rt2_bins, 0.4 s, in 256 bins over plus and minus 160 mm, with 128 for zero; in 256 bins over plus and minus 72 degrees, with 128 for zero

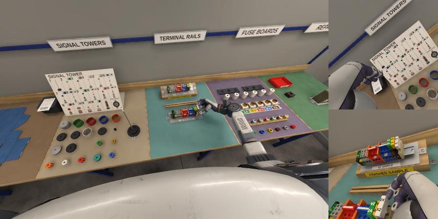R 540 -303 78, 0 86 -50, 100 0 0, 21, tips 17 22 107, 17 71 108, 6 44 68, -10 41 60, -21 40 55. L 378 506 522, 0 0 -100, -100 0 0, 96, tips 15 12 123, 21 -106 124, 4 -106 125, -13 -107 122, -28 -104 102. Base. Head -9 54. Camera 122 -11 702, 58 -9 -81, -15 -99 0

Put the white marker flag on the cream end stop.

0 128 127 124 129 127 129 209 128 128 128 128 128 128 128 128 128 128 128 128 128 128 128 128 128 128 128 128 128 0 128 128 128 128 128 128 128 128 128 128 128 128 128 128 128 128 128 128 128 128
